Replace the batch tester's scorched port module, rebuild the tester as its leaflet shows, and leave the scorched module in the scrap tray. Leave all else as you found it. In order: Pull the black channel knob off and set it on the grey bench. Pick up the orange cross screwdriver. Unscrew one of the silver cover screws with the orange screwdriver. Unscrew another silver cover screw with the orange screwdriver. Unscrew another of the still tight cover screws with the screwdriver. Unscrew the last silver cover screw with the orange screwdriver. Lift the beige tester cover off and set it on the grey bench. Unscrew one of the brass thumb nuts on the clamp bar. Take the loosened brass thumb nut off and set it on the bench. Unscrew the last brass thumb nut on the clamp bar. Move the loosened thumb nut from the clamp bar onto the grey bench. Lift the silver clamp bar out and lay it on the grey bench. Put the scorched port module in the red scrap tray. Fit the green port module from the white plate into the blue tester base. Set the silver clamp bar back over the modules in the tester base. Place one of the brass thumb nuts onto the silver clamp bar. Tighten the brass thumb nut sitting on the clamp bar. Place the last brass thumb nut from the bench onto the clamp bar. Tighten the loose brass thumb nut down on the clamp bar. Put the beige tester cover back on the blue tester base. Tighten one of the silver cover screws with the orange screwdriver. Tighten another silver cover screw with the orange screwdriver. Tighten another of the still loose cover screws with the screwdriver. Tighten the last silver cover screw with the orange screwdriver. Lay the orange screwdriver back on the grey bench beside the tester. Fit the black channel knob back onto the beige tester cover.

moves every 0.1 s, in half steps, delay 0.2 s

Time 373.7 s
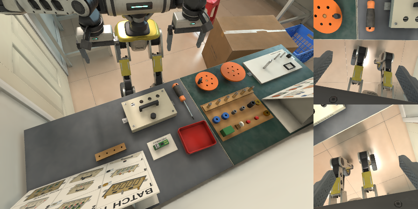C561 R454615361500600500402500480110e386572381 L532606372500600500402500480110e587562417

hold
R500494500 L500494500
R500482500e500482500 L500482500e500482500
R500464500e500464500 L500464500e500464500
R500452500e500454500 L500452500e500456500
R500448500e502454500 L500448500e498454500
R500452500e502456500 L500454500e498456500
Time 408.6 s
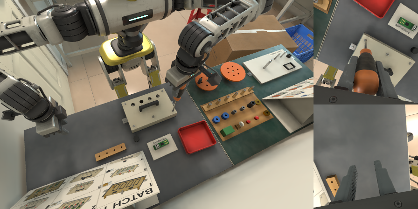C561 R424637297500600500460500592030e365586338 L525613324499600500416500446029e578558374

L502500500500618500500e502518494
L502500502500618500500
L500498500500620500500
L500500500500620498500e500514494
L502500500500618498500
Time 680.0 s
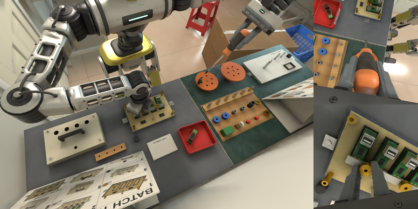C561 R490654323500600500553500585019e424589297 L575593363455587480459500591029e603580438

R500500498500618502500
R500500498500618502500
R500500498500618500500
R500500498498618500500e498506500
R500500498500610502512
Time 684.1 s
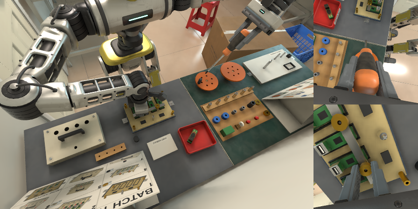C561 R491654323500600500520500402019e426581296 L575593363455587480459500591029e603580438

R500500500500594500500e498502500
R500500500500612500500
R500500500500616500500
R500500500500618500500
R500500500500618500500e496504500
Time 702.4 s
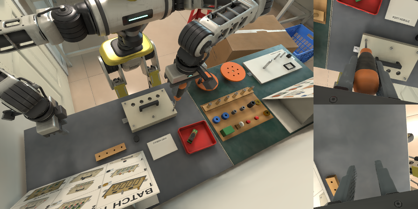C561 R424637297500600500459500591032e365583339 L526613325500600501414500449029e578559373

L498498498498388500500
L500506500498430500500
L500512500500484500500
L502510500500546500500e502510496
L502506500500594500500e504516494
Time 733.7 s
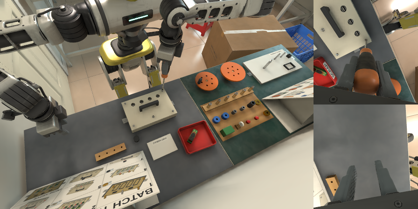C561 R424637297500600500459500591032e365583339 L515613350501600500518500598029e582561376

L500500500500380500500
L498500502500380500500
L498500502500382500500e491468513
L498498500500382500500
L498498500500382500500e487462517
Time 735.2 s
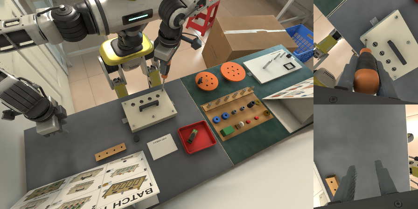C561 R424637298500600500459500591032e365583339 L514614350500600500451500413029e573537386

L502506500500620500500
L502506500500620500500
L502506498500620500500e517538485
L502506498500622502500
L502506498500622502500e513536487
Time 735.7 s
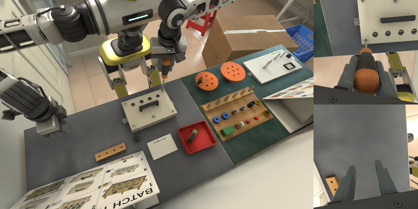C561 R424637297500600500459500591032e365583339 L514614350501600501400501501029e577546381

L502506498500622502500
L502506498500620500500
L500506498500620500500e507536486
L500506498500622500500
L500506498500622502500e507528492
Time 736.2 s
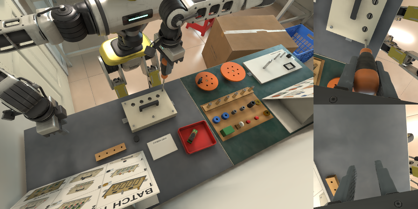C561 R424637297500600500459500591032e365583339 L515614350501600500457500590029e581555378

L500506498500620502500
L500506498500620502500
L498506498500622500500
L498506498500622500500
L498506498500622500500e503528492
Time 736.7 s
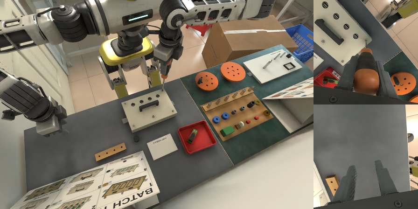C561 R424637297500600500459500591032e365583339 L515614350501600499562500578029e582563375

L500506498500620502500
L500506498500620502500
L498506500500622500500e501528492
L498506500500614500500
L500506500500570500500
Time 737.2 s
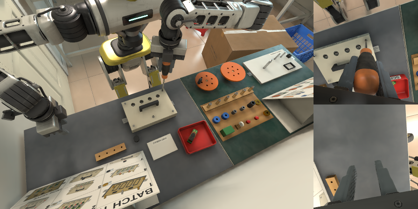C561 R424637297500600500459500591032e365583339 L514614350500600499597500478029e582571373

L500506500500526500500
hold
hold
L500498500
L502492500500492502500
L502492498500452502500
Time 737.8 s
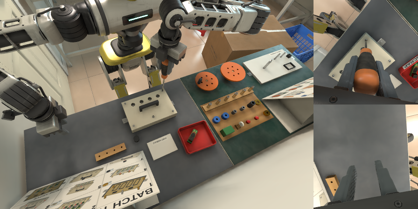C561 R424637297500600500459500591032e365583339 L514614350500600499580499439029e581573372

L502496498500406500500e501474508
L502498500500386498500
L500498500500382500500
L500500500500382500500e501472510
L502500500500380500500
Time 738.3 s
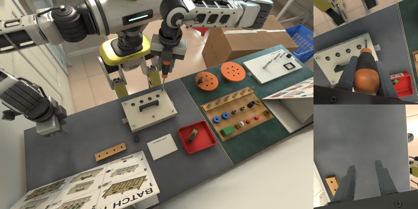C561 R424637297500600500459500591032e365583339 L514613350500600499600500493029e582569373

L502498502500380500500
L502498502500382500500e499470512
L500500502500382500500
L500500500500382500500
L500500502500382500500e495468512
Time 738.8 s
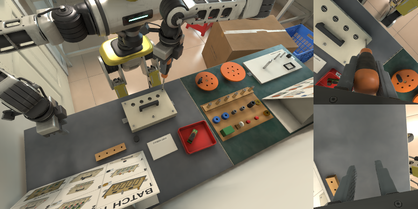C561 R424637297500600500459500591032e365584339 L515613350501600500550500587029e582562376

L500500502500380500500
L500498502500380500500
L498498500500382500500e491466513
L498500500500382500500
L498500502500380500500e489464515
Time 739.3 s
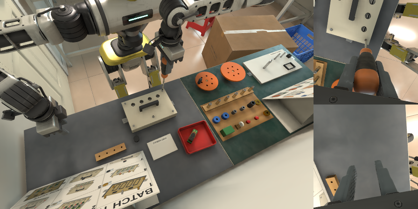C561 R424637297500600500459500591032e365583339 L515613350501600500444500583029e580554379

L500500502500380500500
L498498500500382500500e485464517
L498500500500382500500
L498500498498382500500
L498500498498382500500e477460518
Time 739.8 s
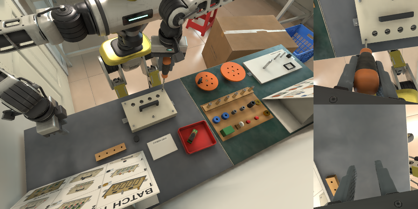C561 R424637297500600500459500591032e365583339 L514613350500600501401500486029e577544383

L500500500500390500500
L500506500500430500500
L500512500500482500500
L500508500500546500500e509514491
L502508500500596500500e519530485
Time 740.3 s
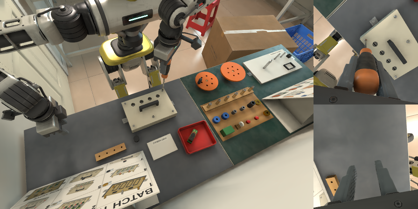C561 R424637297500600500459500591032e365583339 L514614350500600500455500411029e572535387

L502506500500616500500e523540482
L502506500500620500500
L502506500500622500500e521540483
L502506498500622502500
L502506498500620502500
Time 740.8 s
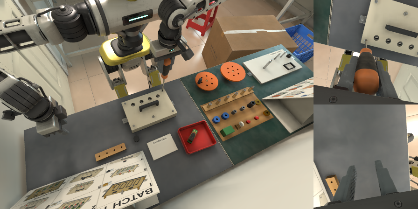C561 R424637298500600500459500591032e365583339 L514614350500600501405500468029e576543383

L502506498500620500500e513534485
L502506498500622500500
L502506498500622502500
L502506498500620502500e511534491
L500506498500620500500
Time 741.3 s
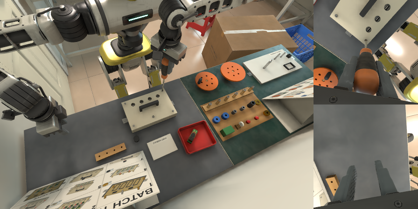C561 R424637297500600500459500591032e365583339 L515614350501600500430500571029e580552379

L500506498500622500500
L500506498500622500500e509532491
L500506498500620502500
L498506498500620500500
L498506498500622500500e503530490
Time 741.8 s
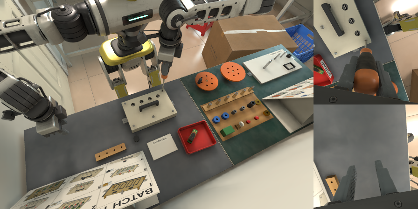C561 R424637297500600500459500591032e365583339 L515614350501600500534500594029e581560376

L500506498500622502500
L500506498500620502500
L498506500500620500500e503528492
L498506500500622500500
L500504500500614500500
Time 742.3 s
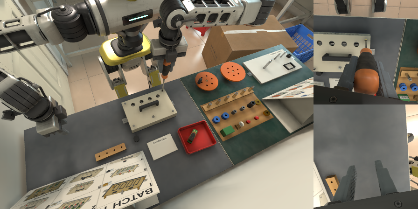C561 R424637298500600500459500591032e365583339 L514614350500600499599500511029e582568374

L500498500500572500500
L500492500500518500500
L500492498500456500500e500482504
L502496498500406500500e501474508
L502498500500386500500
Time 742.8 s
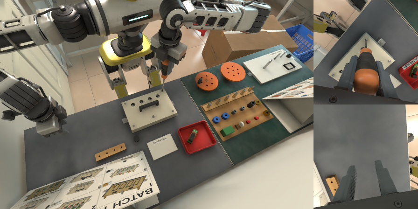C561 R424637297500600500459500591032e365583339 L514614350500600499581500441029e582572372

L502498500500382500500e501472510
L502500500500382500500
L502500502500382500500
L502500502500380500500e499470512
L500498500500380500500
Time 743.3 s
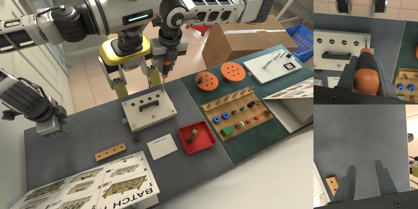C561 R424637297500600500459500591032e365583339 L515613349500600499593500537029e582565374

L500498502500382500500
L500500502500382500500e495468512
L500500502500382500500
L500500500500380500500
L500500502500380500500e491468513
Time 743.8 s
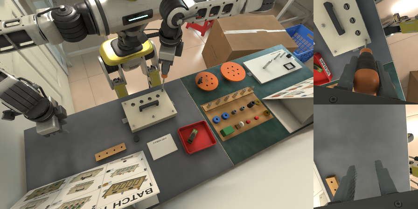C561 R424637297500600500459500591032e365583339 L515613350501600500508500600029e581557377

L500498502500382500500
L498498502500382500500e487464515
L498500500500382500500
L498500500500382500500e485462515
L498500500500380500500
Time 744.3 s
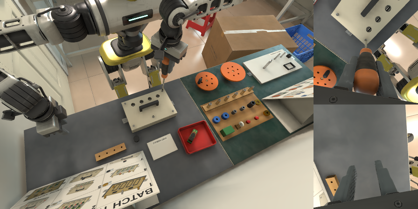C561 R424637297500600500459500591032e365583339 L515613350500600501414500550029e579548381

L498498500500380500500
L498498500500382500500e479462521
L500500498500382500500
L500500498498390500500
L500506500498430500500
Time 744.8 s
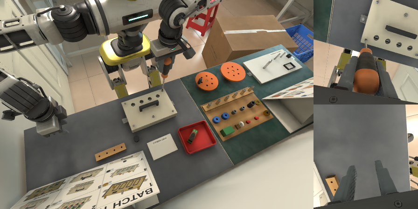C561 R424637297500600500459500591032e365583339 L514613350500600501417500444029e574538385

L500512500
L500510500500496500500
hold
hold
L500506500500552500500e507512490
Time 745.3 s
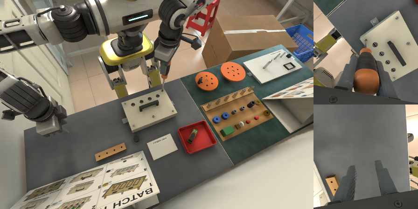C561 R424637297500600500459500591032e365583339 L514614350499600500457500410029e571534387

L500506500500602500500
L502506500500618500500
L502506500500620500500e525542482
L502506500500622500500
L502506498500622500500e519538485
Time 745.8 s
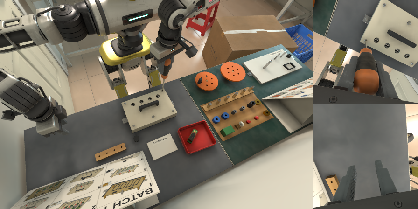C561 R424637297500600500459500591032e365583339 L514614350500600500415500448029e574539385

L504506498500622502500
L502506498500622502500
L502506498500620500500e513534485
L500506498500620500500
L500506498500622500500
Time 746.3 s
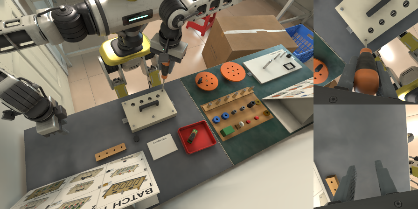C561 R424637298500600500459500591032e365584339 L515614350500600501416500554029e579549380

L502506498500622502500e509534491
L502506498500622502500
L500506498500622502500
L498506498500622500500e505532488
L498506498500620500500
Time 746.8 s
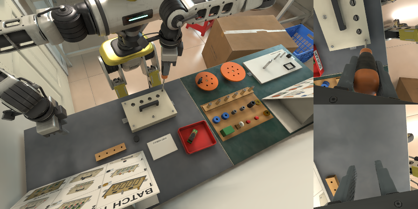C561 R424637298500600500459500591032e365583339 L515614350501600500512500599029e581557377

L498506498500620500500
L500506498500622502500e505530492
L500506500500622502500
L500506500500622502500
L498506500500622500500e501528492
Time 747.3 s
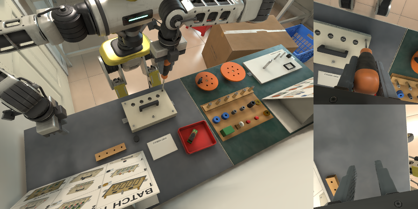C561 R424637297500600500459500591032e365583339 L514614350501600499594500533029e582565374

L498504500500612500500
L500498500500570500500
L500492500500520500500
L500492500500458500500
L502496500500406500500e501476508
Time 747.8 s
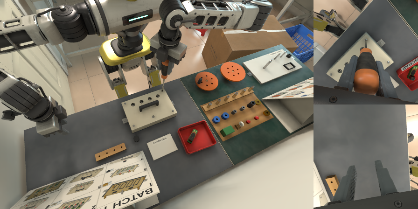C561 R424637297500600500459500591032e365584339 L514614350500600499581500441029e582571373

L502498498500384500500
L502498498500382500500
L502500500500382500500e501470512
L502500502500382500500
L500498502500382500500
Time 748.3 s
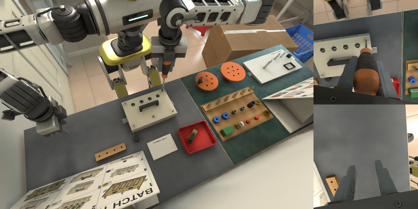C561 R424637297500600500459500591032e365583339 L514613349500600500599500515029e582566374

L500500502500380500500e497470512
L502500500500380500500
L500498502500382500500
L500498502500382500500e493468512
L500500502500382500500
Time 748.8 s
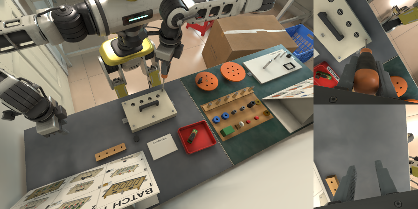C561 R424637297500600500459500591032e365584339 L515613350501600500529500596029e581558377

L500500502500380500500e489466513
L498500500500380500500
L498500500500382500500e485462515
L498500500500382500500
L498498500500382500500
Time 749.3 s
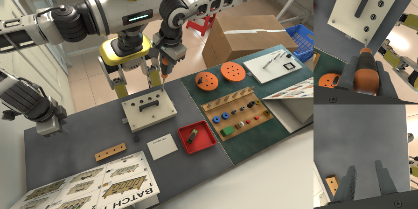C561 R424637297500600500459500591032e365583339 L515613350500600500427500568029e579549381

L498498500500380500500e483464517
L500500500500380500500
L500500500500382500500e477460520
L500500500500382500500
L498500500500390500500
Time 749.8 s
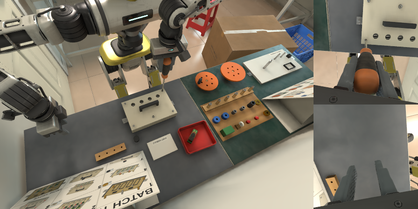C561 R424637297500600500459500591032e365583339 L514613350500600501407500464029e574539385

L498506500500432500500
L500512500500484500500
L502508500500546500500e507512490
L502506500500594500500e521528485
L502506500500616500500
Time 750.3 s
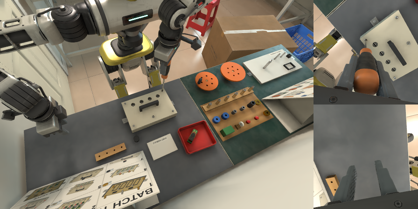C561 R424637297500600500459500591032e365583339 L514614350499600500455500411029e569533388

L502506500500620500500
L502506500500620500500e523540484
L502506500500622500500
L502506498500622500500e519538483
L502506498500622502500
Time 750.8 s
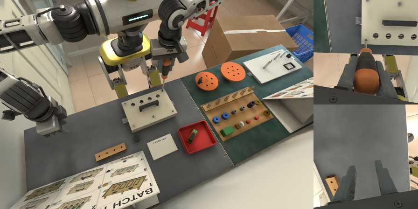C561 R424637297500600500459500591032e365583339 L514614350500600501401500489029e575542383

L502506498500620502500e517536487
L502506498500620502500
L502506498500622500500
L500506498500622500500e509532489
L500506498500622502500
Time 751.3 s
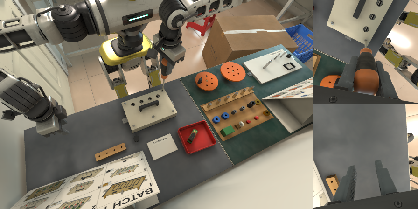C561 R424637297500600500459500591032e365583339 L515614350501600500447500585029e579551380

L500506498500620502500
L500506498500620502500e509534491
L498506498500622500500
L498506498500622500500
L498506498500622500500e505532490
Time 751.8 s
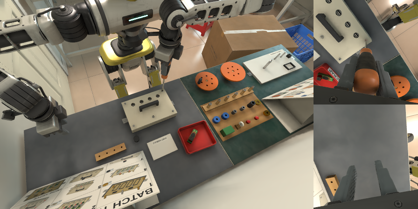C561 R424637297500600500459500591032e365583339 L515614350501600500553500585029e581559377

L500506498502622502500
L500506500500620502500
L500506500500620502500e502528494
L498504500500614500500
L498498500500572500500
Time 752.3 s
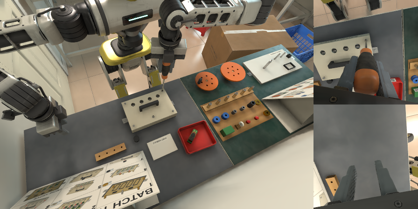C561 R424637297500600500459500591032e365583339 L514615350500600499599500489029e582568374

L500492500
L500492500500506500500
L500496500500502500500
hold
hold
